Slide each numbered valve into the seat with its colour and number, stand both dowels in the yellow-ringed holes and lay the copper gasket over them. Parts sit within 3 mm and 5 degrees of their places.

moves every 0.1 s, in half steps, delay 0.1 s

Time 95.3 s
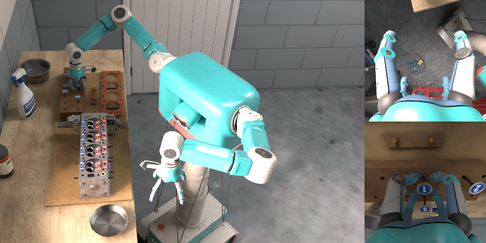C543 R387837664501600500441500419029t500478623i521500623m500521623r479500623e443748694 L510785464500600499433500574126t500573623i573500623m500427623r427500623e581743462

R500494500t500506500i495500500m500494500r506500500
R500486500t500506500i494500500m500494500r506500500
R502462502t500505500i494500500m500494500r506500500
R502436502t500506500i494500500m500494500r506500500
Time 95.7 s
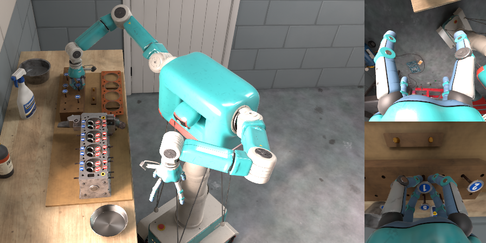C543 R387835664501600500441500419016t500484624i515500624m500514624r486500624e443748694 L510785464500600499433500574126t500573623i573500623m500427623r427500623e581743462

R502412500t500501499i494500499m500498499r506500499
R503394497i494500499r507500499
R509384479500500502500i494500499r506500499
R517388457499500504500t500504499i496500498m500494498r505500498
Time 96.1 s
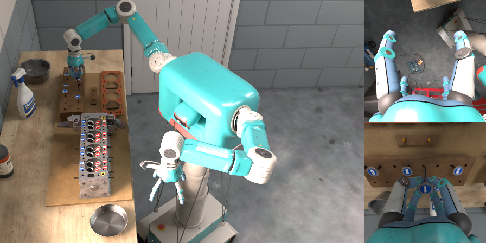C543 R387815663500600500441500420012t500486623i509500623m500511623r491500624e448740694 L510785465500600499433500574126t500573623i573500623m500427623r427500623e581743462

R531424423499500506500t500510496i487500492m500485493r513500492
R541460394498500508500t500516492i479500485m500478486r521500484
R546484379496498507500t500515491i477500483m500478485r523500483
R547492377496500507500t500512493
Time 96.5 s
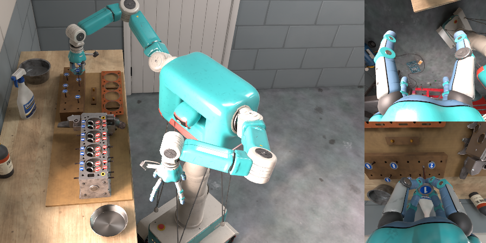C543 R394801644495600499441496419002t500492621i507500622m500507621r494500622e450737694 L510785464500600499433500574126t500573623i573500623m500427623r427500623e581743462

R547494375496500507500
R545494377496500509500t500511493i479500485e421576458
R545496377496500509500e415580437
R547494377496500509500e417572411
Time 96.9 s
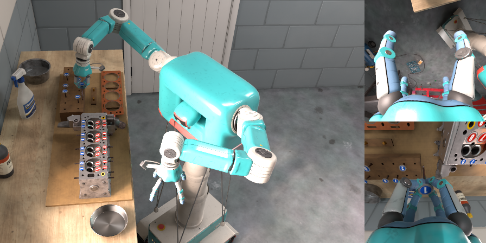C543 R404801617488599496442490419001t500492621i507500622m500507621r494500622e437751689 L510784465499600499433500574126t500573623i573500623m500427623r427500623e581743462

R549494376496500507500
R547494375496500507500
R547496375496500509500e450524369
R549496376496500509500e468490372
